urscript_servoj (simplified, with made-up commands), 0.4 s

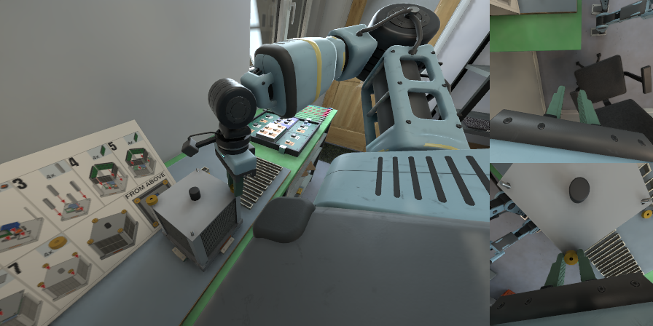R joints 6 122 33 135 115 -73 173, 360 -291 976, 1 0 -100, 89 -45 1, 23. L joints 151 79 -85 122 116 -116 126, 346 381 1083, 0 0 -100, -97 25 0, 26. Torso joints 364. Base. Head -55 38. Camera 178 -71 1278, 45 -65 -62, -82 -57 0
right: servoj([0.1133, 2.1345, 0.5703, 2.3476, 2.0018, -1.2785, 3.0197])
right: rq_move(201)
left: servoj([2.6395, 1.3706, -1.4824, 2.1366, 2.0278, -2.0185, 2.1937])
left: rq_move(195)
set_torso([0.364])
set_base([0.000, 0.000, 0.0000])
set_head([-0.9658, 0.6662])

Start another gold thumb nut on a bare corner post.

right: servoj([0.1117, 2.1338, 0.5702, 2.3492, 1.9991, -1.2769, 3.0140])
right: rq_move(166)
set_base([0.000, 0.000, 0.0001])
